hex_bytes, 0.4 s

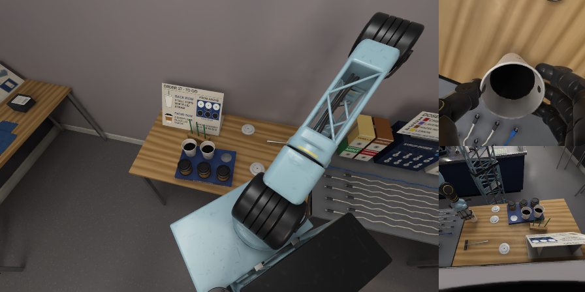R 438 1031 521, 1 100 0, -17 0 99, 76, tips 0 -50 176, 30 41 178, 0 49 179, -30 42 178. Base. Camera 1176, 0 84 54, 100 0 0

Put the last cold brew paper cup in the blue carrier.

7FE8047C88008008009B180081F7F98008008008007F27FE8007F1801800800800
